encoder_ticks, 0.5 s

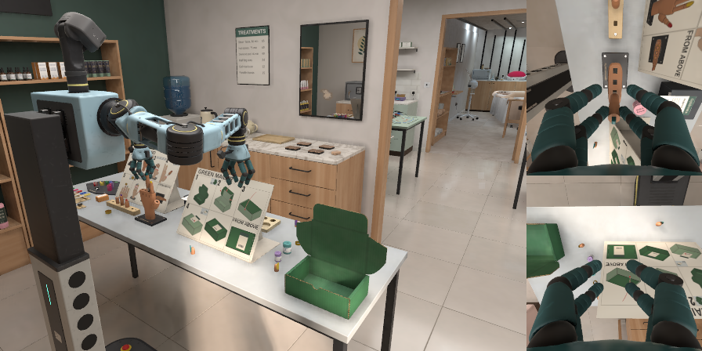R joints 127 104 -125 122 -97 95 110, 340 -430 1115, 0 0 -100, 0 100 0, 31, tips 19 -24 131, 19 24 131, -19 24 131, -19 -24 131. L joints 90 51 -111 122 -101 72 73, 374 164 1021, -1 0 -100, 100 -1 -1, 32, tips 19 24 131, 19 -24 131, -19 -14 134, -19 14 133. Torso joints 863. Base. Camera -571 -1219 1515, 76 57 -30, 59 -80 -1
3488,3234,628,3436,948,3131,3301,31,19,-24,131,19,24,131,-19,24,131,-19,-24,131,3068,2626,786,3435,895,2871,2873,32,19,24,131,19,-24,131,-19,-14,134,-19,14,133,863,0,0,2048

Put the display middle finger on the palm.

3488,3234,628,3436,948,3131,3301,32,19,-24,131,19,24,131,-19,24,131,-19,-24,131,3056,2621,781,3426,884,2862,2872,32,19,24,131,19,-24,131,-19,-1,129,-19,2,129,863,0,0,2048
